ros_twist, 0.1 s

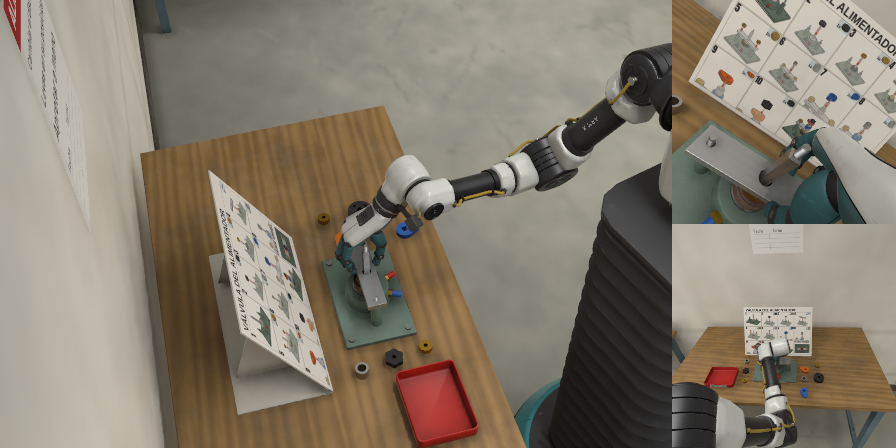R 507 -385 95, 2 8 -100, 97 -25 0, 34, tips 15 23 124, 24 72 125, 6 72 125, -10 40 63, -21 39 57. Base. Camera 1062 681 1562, -28 -61 -74, -88 48 -5

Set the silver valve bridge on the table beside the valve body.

twist: {linear: {x: -0.002, y: 0.001, z: 0.029}, angular: {x: 0.10, y: -0.01, z: 0.00}}
gripper: {position: 0.019}
thumb: {thumb_x: 0.000, thumb_y: 0.000, thumb_z: 0.000}
index: {index_x: 0.000, index_y: 0.000, index_z: 0.000}
middle: {middle_x: 0.000, middle_y: 0.000, middle_z: 0.000}
ring: {ring_x: 0.000, ring_y: 0.000, ring_z: 0.000}
little: {little_x: 0.000, little_y: 0.000, little_z: 0.000}
cmd_vel: {linear: {x: 0.000, y: 0.000}, angular: {z: 0.00}}
